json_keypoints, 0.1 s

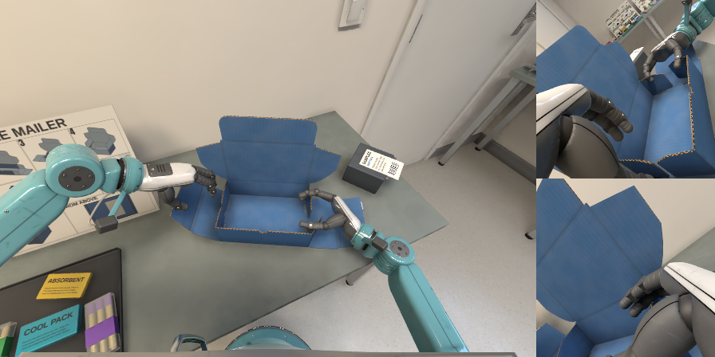R 430 -91 81, 8 99 -11, 99 -7 9, 61, tips 15 9 124, 21 85 125, 4 85 125. L 419 161 152, 10 -21 -97, -47 85 -23, 53, tips 15 -13 125, 21 -81 125, 4 -81 125. Base. Head 0 52. Camera 139 1 581, 62 0 -79, 0 -100 0
{"right": {"points": [420.7, -210.3, 93.8, 389.6, -88.5, 77.3, 470.5, -94.1, 84.7], "thumb": [15.2, 8.6, 124.4], "index": [21.1, 84.8, 125.5], "middle": [4.2, 85.2, 124.9]}, "left": {"points": [406.3, 185.6, 268.4, 401.5, 192.0, 143.3, 435.8, 129.9, 160.0], "thumb": [15.4, -12.6, 124.5], "index": [21.3, -80.6, 125.3], "middle": [4.4, -80.5, 125.2]}, "base": [0.0, 0.0, 0.000], "head": [0.000, 0.908]}

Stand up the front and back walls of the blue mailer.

{"right": {"points": [423.0, -212.1, 80.3, 390.1, -90.3, 65.8, 473.3, -95.9, 70.5], "thumb": [9.3, 9.4, 123.2], "index": [21.1, 85.1, 125.5], "middle": [-2.1, 89.7, 124.5]}, "left": {"points": [427.3, 249.9, 267.5, 424.5, 252.5, 142.2, 445.6, 185.7, 161.4], "thumb": [15.2, -13.0, 124.5], "middle": [4.2, -80.3, 125.0]}, "base": [-0.1, -0.1, 0.000]}
